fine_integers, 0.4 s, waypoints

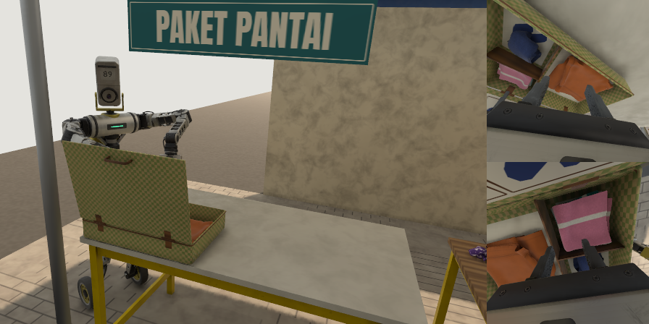R 592 -241 147, 0 0 -100, -92 -39 0, 53. L 565 34 211, 27 -27 -93, 70 71 0, 69. Base. Camera 1934 -964 808, -63 72 -28, 74 67 6
59229,-24060,14744,-26136,17402,-57,5260,56480,3378,21096,10574,25666,-2080,6871,0,0,0

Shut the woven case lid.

57075,-24662,17744,-26284,17229,13,6660,56470,3414,21098,10687,25680,-2042,6871,-6,-2,0
